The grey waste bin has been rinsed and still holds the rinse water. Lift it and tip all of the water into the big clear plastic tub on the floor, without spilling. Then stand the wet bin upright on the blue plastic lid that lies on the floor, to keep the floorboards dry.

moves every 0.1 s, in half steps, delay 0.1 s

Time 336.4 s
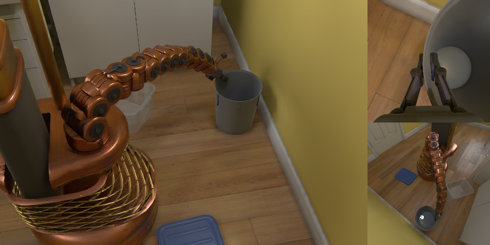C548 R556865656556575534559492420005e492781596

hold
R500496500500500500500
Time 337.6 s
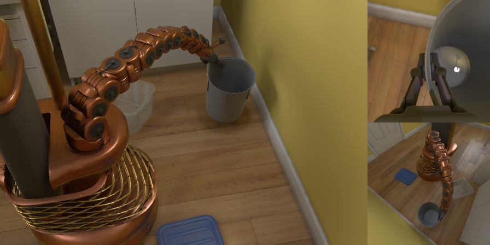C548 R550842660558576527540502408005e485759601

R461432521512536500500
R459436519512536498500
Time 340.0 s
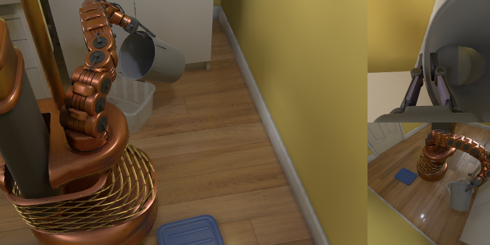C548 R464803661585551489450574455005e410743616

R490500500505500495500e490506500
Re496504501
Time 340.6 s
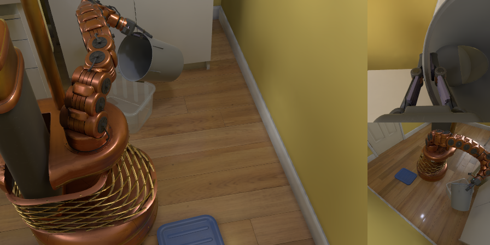C548 R461803661587548492453577457005e407744615

R494498499503500495500
R488500498507498491500
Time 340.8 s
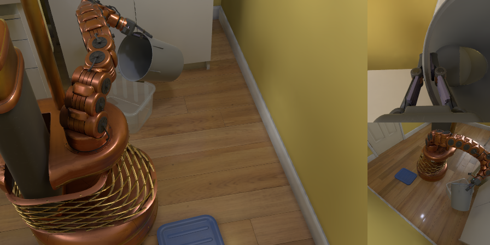C548 R461803661587548491453577457005e407744616

R483504497511496490500
R483504497511498490500
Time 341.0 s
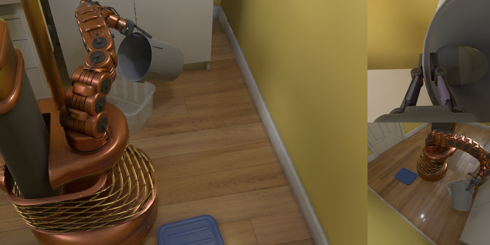C548 R460804661589546493456579458005e406745615

R481506495510498488500
R479506493512498486500
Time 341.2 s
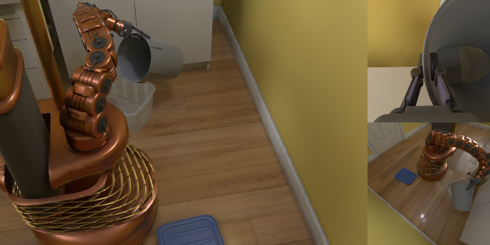C548 R458804661590543496459582461005e404746614

R474506492514496486500
R476504490516496487500
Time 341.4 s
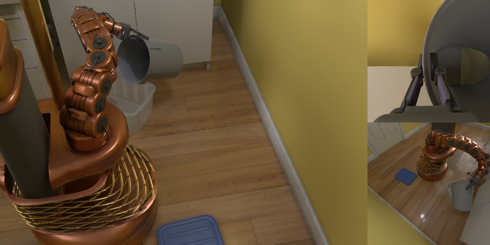C548 R456806660592539498463585463005e401749613

R476504490516496487500
R478504489514498488500
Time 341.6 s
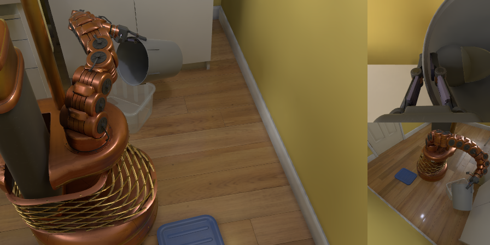C548 R454807659594535502468589467005e399751611

R480504491510500488500e475518494
R482504491510498488500e473512496
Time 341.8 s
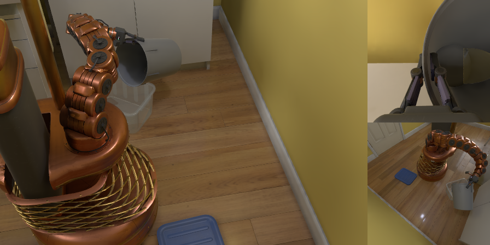C548 R451807658595531504471591471005e397752609

R484502490511498490500e475508494
R487500492511498492500e479506493
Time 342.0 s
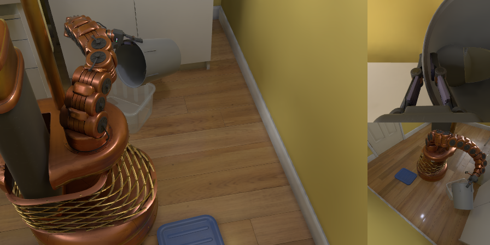C548 R450808658596528505475593473005e394754609

R487500494509498492500e483510495
R487498492509498490500
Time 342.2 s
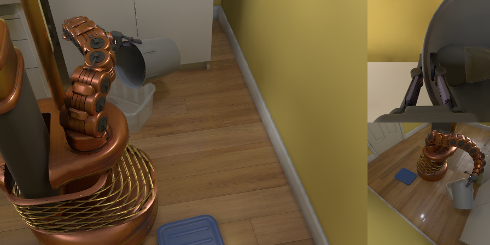C548 R448809657596525507477594476005e392754608

R487502492509498490500
R489500492511498492500
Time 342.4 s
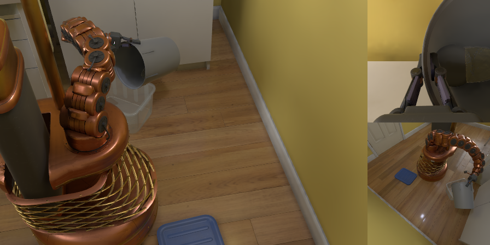C548 R447809656597523508479595478005e390755608

R490500489511500490500
R490500489509500490500e479510497
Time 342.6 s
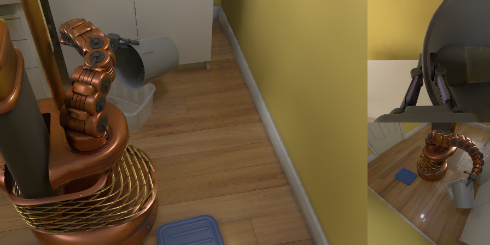C548 R446810655597521510481596480005e389756607

R488502490509498492500e473504498
R488498488509498492500
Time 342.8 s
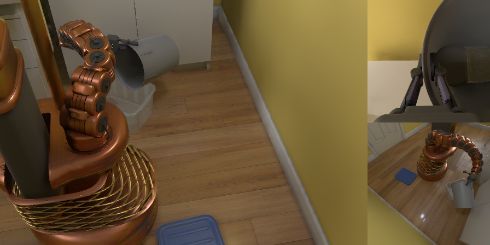C548 R445810654598518510484597482005e388758606

R486498490509500490500
R487498492511500490500
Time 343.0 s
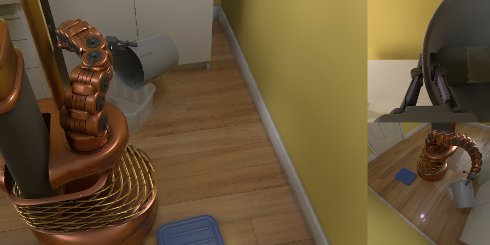C548 R444810653598516512486598484005e385757606

R488500490511498492500e483510493
R488498488509498492500e477504494
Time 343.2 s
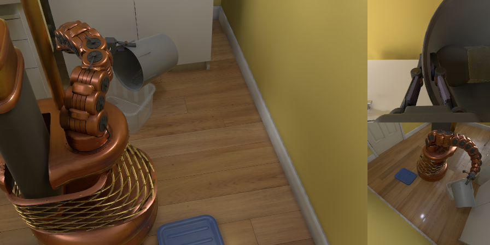C548 R442810652598513512489599487005e384759605

R486496488509498492500e478506491
R488498488509498492500e482510491
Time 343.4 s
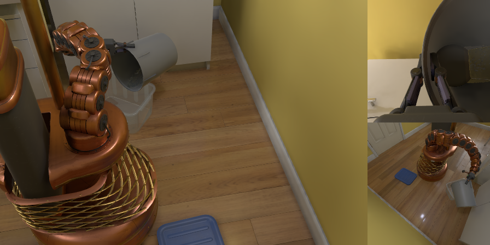C548 R441811651598511513491599489005e382759605

R490498485511500490500e483512493
R487496484511500490500e485516492
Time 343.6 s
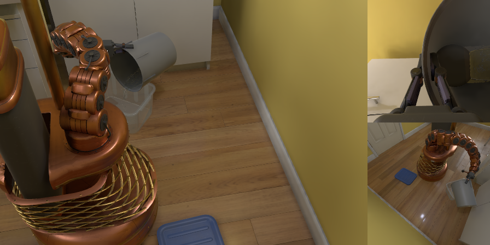C548 R440811650598509515492599491005e380760604

R485498484511498492500e482512487
R485500482511498490500e478514487
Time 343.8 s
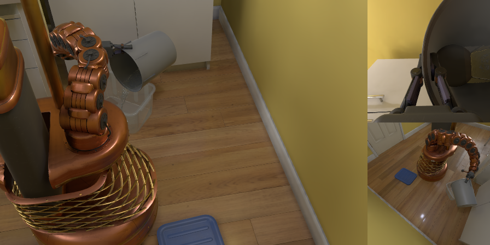C548 R438810648599505515496600495005e378761603

R481494481514498488500e476516490
R480502479513496490500e475516486
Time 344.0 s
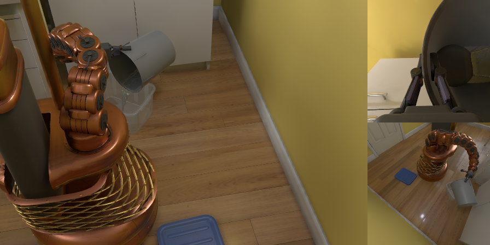C548 R437810646599502516499600497005e376762602

R482500479513498492500e475514486
R487498480511500492500
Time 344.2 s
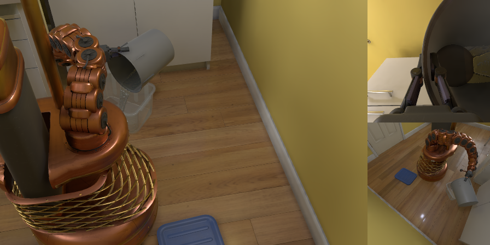C548 R434811644598498518502600502005e373763601

R487498484509498492500
R490498487509498492500e483512495
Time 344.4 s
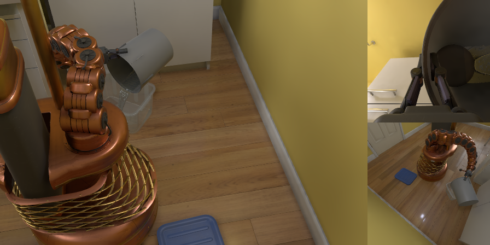C548 R433811642598495518504600505005e371765600

R494500491e486508500
Re494504499
